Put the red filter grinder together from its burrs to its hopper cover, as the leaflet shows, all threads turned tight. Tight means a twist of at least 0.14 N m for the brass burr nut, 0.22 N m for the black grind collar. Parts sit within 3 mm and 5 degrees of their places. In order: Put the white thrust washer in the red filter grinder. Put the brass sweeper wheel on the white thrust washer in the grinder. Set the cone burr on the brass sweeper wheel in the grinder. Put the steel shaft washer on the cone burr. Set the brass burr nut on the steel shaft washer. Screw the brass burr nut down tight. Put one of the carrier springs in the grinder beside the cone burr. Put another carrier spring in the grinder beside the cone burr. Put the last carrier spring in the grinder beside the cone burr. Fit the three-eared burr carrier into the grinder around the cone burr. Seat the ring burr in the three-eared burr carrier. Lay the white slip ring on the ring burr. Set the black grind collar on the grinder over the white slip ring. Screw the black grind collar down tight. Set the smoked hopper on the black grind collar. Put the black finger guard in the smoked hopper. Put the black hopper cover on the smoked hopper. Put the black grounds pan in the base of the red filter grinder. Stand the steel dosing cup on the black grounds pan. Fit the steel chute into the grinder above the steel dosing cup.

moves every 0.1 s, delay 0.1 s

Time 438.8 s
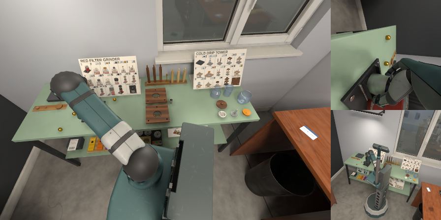C554 R364699387497570571400500495041t515508625i515585626m507544574e420578332 E423554

Rt500504500i500496500
R501500501
Ri500496500
Rt500503500i500496500
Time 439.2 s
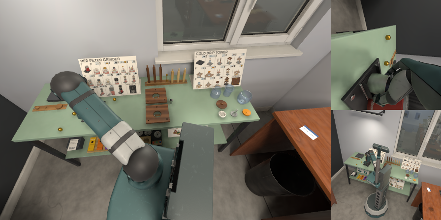C554 R364699387497570571400500495037t516511625i515582626m507544574e420578332 E423554

Rt500503500i500495500
Rt500503500i500495500
Rt500499500i500501500
Rt500503499i500497499
Rt500507499i500492499m500500497
Rt501511499i501489499
Rt500510499m500500497
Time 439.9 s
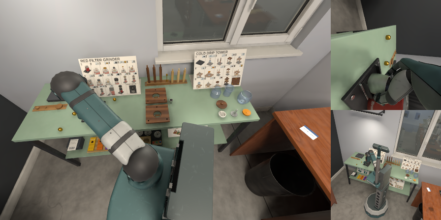C554 R364699387497570571400500495033t515513624i515579625m507544574e420578332 E423554

Rt500511499i501489499m500500497
R499500500t500508499i500491499
Rt500503500i500497500m500500501
R499500500t500499500i500501500
Rt500497500i500504500
